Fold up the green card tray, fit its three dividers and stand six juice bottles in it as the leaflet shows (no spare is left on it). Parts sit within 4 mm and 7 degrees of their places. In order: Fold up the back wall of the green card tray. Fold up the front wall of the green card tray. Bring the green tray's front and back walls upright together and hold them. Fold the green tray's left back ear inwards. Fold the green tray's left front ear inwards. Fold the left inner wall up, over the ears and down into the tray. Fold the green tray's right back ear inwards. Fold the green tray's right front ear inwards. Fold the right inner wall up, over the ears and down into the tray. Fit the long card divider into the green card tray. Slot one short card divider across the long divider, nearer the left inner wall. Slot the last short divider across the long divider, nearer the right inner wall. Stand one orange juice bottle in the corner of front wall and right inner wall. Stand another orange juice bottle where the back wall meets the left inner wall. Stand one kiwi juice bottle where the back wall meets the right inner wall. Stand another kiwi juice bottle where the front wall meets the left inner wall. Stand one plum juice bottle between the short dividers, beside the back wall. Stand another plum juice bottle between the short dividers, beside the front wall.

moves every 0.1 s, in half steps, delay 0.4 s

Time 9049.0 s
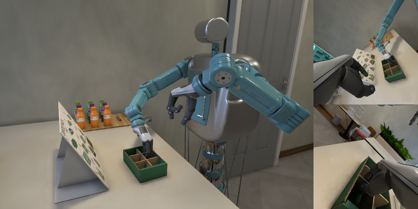C516 R493629484505599490547489413000t516540624i521554625m504554625e490570577 L521560419484598512577520439017t515476624i515430625m506457574e604552412

Rt500501500i500499500m500499500
Rt500499500i500501500m500501500
Rt500499500i500502500m500502500
Rt500498500i500502500m500502500
Rt500498500i500503500m500503500
Rt500495500i500505500m500505500
hold
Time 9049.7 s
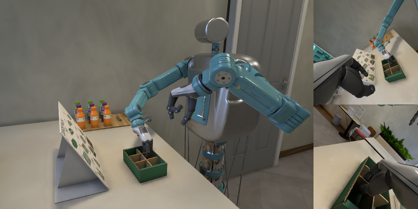C516 R493629484505599490547489413001t515539624i521555626m504555625e490570577 L521560419485598512577520439017t515476624i515430625m506457574e604552412

hold
hold
Rt500499500
hold
hold
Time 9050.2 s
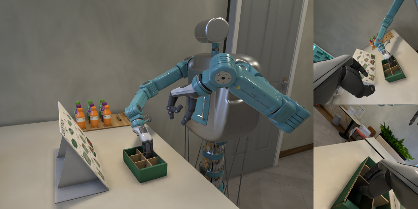C516 R493629484505599490547489413010t515535624i521560625m504560625e490570577 L521560419484598512577520439017t515476624i515430625m506457574e604552412

R500476500t500496500i500504500m500504500
R499454502t500490500i500509500m500509500
R494448508500504500500t500485500i500514500m500514500
R487456521500508500500t500484500i500516500m500515500
R470468546500518500500m500512500
R456478570500528500500e478480585
R446484585501534498500e481480600
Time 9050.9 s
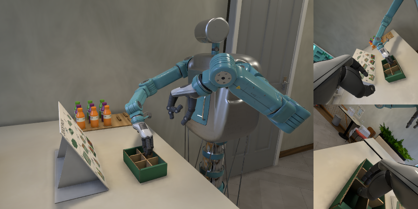C516 R493623484504599490547489412024t515527624i521566625m504566625e489568578 L521560419484598512577520439017t515476624i515430625m506457574e604552412

R443482592501536498500e490480605
R442482594501536498500e497480604
R441482596500538500500e505478601
R441484596500538500500e512478596
R439482595500536500500
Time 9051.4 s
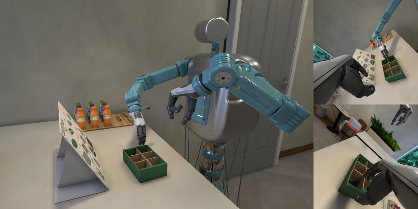C516 R483616500502599489527489404051t515514624i521580625m504581625e484562595 L521560419484598512576520439017t515476624i515430625m506457574e604552412

R440482593501536498500
R442482594501538498500
R441482596500538500500
R441482596500538500500
R442482594501536498500
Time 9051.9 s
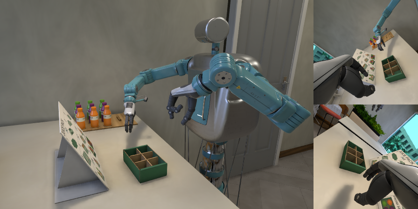C516 R467611525499599488493488401052t515514624i521580625m504581625e486557621 L521560419484598512577520439017t515476624i515430625m506457574e604552412

R440482593503536499500
R439484595502538501500e528472547
R439482595500538500500
R439482595500538500500
R441482596500538500500
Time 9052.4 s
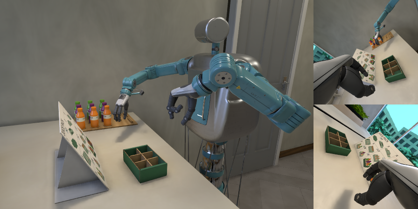C516 R451606550496599490460489409052t515514624i521580625m504581625e493552640 L521560419484598512577520439017t515476624i515430625m506457574e604552412

R442482594502538501500
R440482593502538501500
R440482593500536500500
R444484590500534500500
R454486573502530501500
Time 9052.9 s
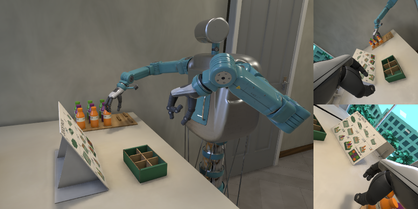C516 R436601575493599492431489428052t515514624i521580625m504581625e501546650 L521560419484598512577520439017t515476624i515430625m506457574e604552412

R468490551502522501500
R482494527
R493498510500504500500
hold
R501500498
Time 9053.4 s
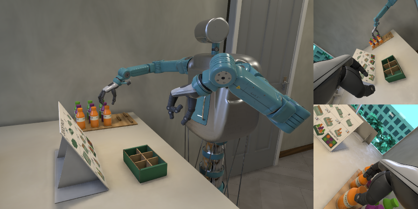C516 R422597597491599495413489452052t515514624i521580625m504581625e505543654 L521560419484598512577520439017t515476624i515430625m506457574e604552412

hold
R500510500t500506500i500495500m500495500
R498526499
R498536499i500495500m500495500
R498538499t500504500i500495500m500495500
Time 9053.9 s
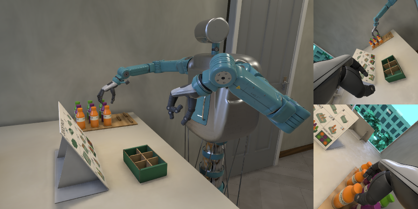C516 R420597599491599495412489455052t515514624i521580625m504581625e505543655 L521560419485598512577520439017t515476624i515430625m506457574e604552412

R500530500t500504500i500495500m500495500
Ri500495500m500495500
Rt500504500i500495500m500495500
Rt500504500i500495500m500495500
Rt500504500i500495500m500495500
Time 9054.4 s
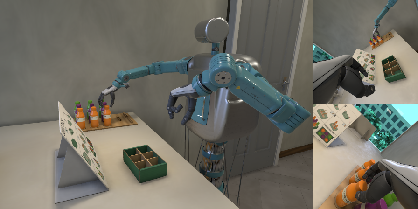C516 R420604599491599495412490455039t515520624i521573625m504574625e504545654 L521560419485598512577520439017t515476624i515430625m506457574e604552412

Rt500504500i500495500m500495500
Rt500499500i500499500m500495500
Rt500505499i500497499m500499499
Rt501512497i500493498m500498499
Rt501518495i500490497m500497498
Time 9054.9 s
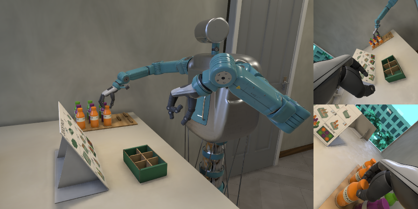C516 R420605599491599495412489455027t515524625i521567626m504566626e504546653 L521560419484598512577520439017t515476624i515430625m506457574e604552412

Rt501514497i500492498
Rt501514497i499491497m500495498
R500500500i499490497
hold
Rt501515496
hold
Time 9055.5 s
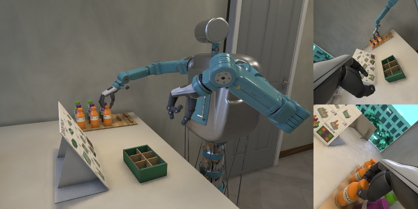C516 R420605599491599495412489455025t515526624i522566625m504566625e504546654 L521560419485598512577520439017t515476624i515430625m506457574e604552412

hold
R501486498t501516496i499489497m500495498
R504474493500498500500e499484502
R514472476500494500500t501517495m500494498
R528478458500490500500t502519495i500488496
R542484434500486500500
R552484414500482500500
R561486405500480500500
R561486405500480500500
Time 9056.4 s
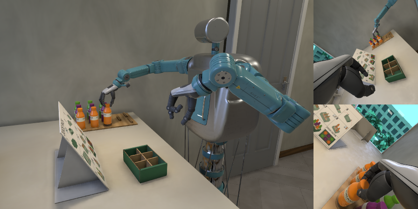C516 R422601596491599495413490452024t515526624i521565625m504565625e504544654 L521560419485598512577520439017t515476624i515430625m506457574e604552412

R561486405500480500500
R561486405498480499500
R562484403498478499500
R563486406500478500500e467506459
R561486405500480500500e465506453
